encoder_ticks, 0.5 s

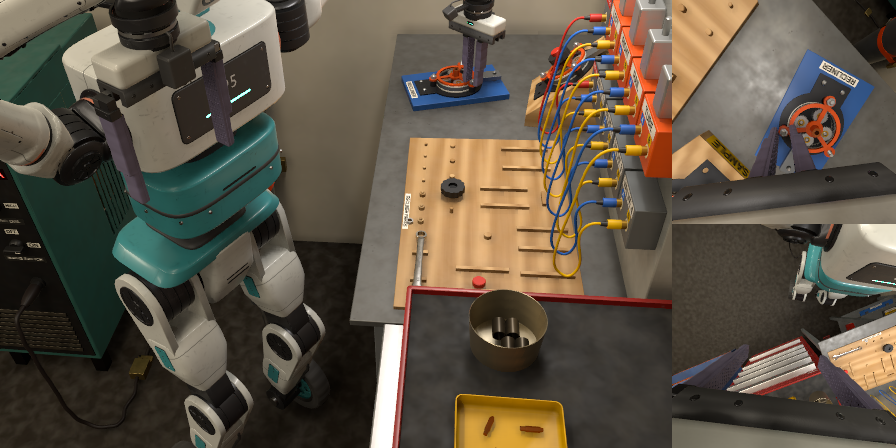R joints 159 42 -116 95 -39 110 -130, 330 -230 450, 0 0 -100, 0 100 0, 128. L joints 93 111 -101 78 91 -82 48, 190 718 58, -1 0 -100, -99 15 1, 21. Torso joints 393. Base. Camera 944 -629 954, -51 55 -66, 77 63 -7
3860,2525,727,3129,1603,3301,574,128,3106,3315,900,2931,3078,1113,2594,21,393,0,0,2048

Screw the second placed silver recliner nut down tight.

3861,2522,729,3121,1605,3306,572,128,3094,3316,913,2935,3079,1111,3345,21,390,0,0,2048
